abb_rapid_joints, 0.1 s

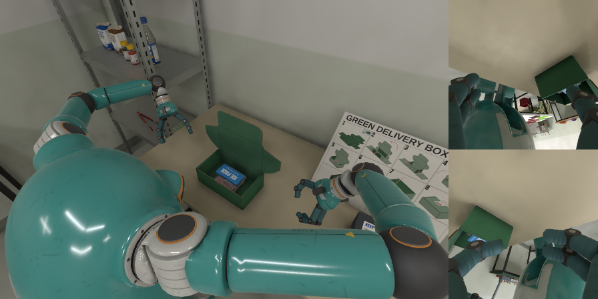R joints 89 83 -99 93 -39 67 -38, 412 -291 905, -23 55 -80, -73 -65 -24, 46, tips 0 -32 129, 12 31 131, -12 31 131. L joints 49 73 -38 91 -64 89 -23, 412 294 906, -25 -55 -80, 72 -66 23, 117, tips 0 68 146, 12 -66 147, -12 -67 147. Torso joints 469. Base. Camera -22 -418 1573, 51 50 -70, 64 -76 -7
T_ROB_R: MoveAbsJ [89.5,82.9,-98.7,92.6,-39.4,67.2,-38.4], vmax, fine, tool0;
T_ROB_R: g_MoveTo 46.0;
T_ROB_R: Set_thumb [0.0,-32.1,129.4];
T_ROB_R: Set_index [11.5,31.0,130.8];
T_ROB_R: Set_middle [-11.5,30.9,130.8];
T_ROB_L: MoveAbsJ [49.4,73.3,-38.0,90.6,-63.7,88.6,-23.4], vmax, fine, tool0;
T_ROB_L: g_MoveTo 116.9;
T_ROB_L: Set_thumb [0.0,67.7,145.8];
T_ROB_L: Set_index [11.5,-66.0,147.2];
T_ROB_L: Set_middle [-11.5,-66.5,146.5];
Set_torso [469.2];
Set_base [0.0,0.0,0.0];

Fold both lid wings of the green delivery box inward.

T_ROB_R: MoveAbsJ [89.2,80.8,-97.8,88.6,-36.0,69.6,-37.8], vmax, fine, tool0;
T_ROB_R: g_MoveTo 46.4;
T_ROB_R: Set_thumb [0.0,-32.2,129.3];
T_ROB_R: Set_index [11.5,31.1,131.0];
T_ROB_R: Set_middle [-11.5,30.6,130.9];
T_ROB_L: MoveAbsJ [50.6,71.0,-38.4,87.4,-62.2,89.2,-21.4], vmax, fine, tool0;
T_ROB_L: g_MoveTo 104.9;
T_ROB_L: Set_thumb [0.0,58.7,145.8];
T_ROB_L: Set_index [11.5,-59.0,147.2];
T_ROB_L: Set_middle [-11.5,-57.5,146.5];
Set_base [0.0,0.1,0.0];
